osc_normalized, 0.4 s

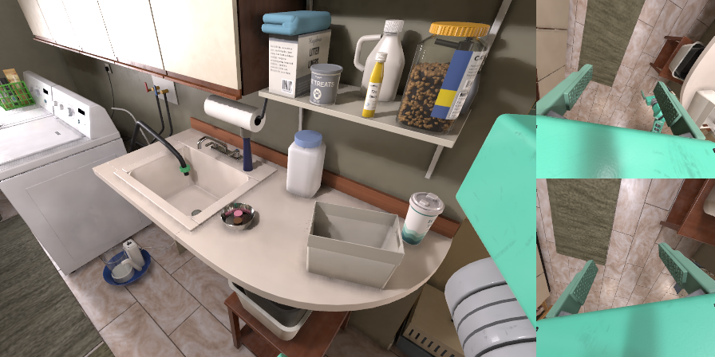R 233 -230 -17, 7 5 -100, 3 -100 -5, 104. L 608 -42 480, 3 -6 -100, -35 -94 5, 104. Base. Head -79 36. Camera 217 -86 766, 15 -80 -58, -98 -19 0

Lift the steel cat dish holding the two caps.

[0.000, 0.000, 0.000, 0.000, 0.000, 0.000, -1.00, 0.000, 0.000, 0.000, 0.000, 0.000, 0.000, -1.00, 0.008, 0.039, 0.029, 0.000, 0.000]
